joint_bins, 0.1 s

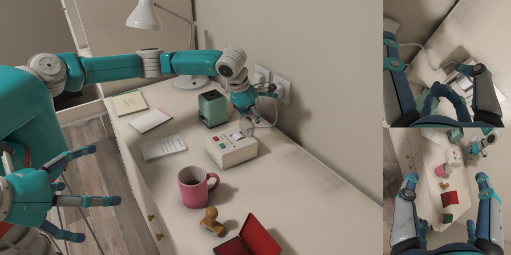R joints 68 47 -35 133 77 -72 99, 378 -29 1050, 28 73 -63, 96 -18 22, 126, tips 0 -73 123, 72 0 123, 0 72 123, -72 0 123. L joints 51 64 -33 79 -123 91 -30, 567 512 873, 24 24 -94, 69 -72 0, 43, tips 0 28 123, 98 0 107, 0 -28 123, 17 0 79. Torso joints 368. Camera 686 -277 1406, -31 75 -58, 94 32 -9

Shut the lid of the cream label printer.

128 128 128 128 128 128 128 255 128 128 128 128 128 128 128 128 128 128 128 128 124 130 129 137 129 130 134 88 128 128 128 128 128 128 128 128 128 128 128 128 128
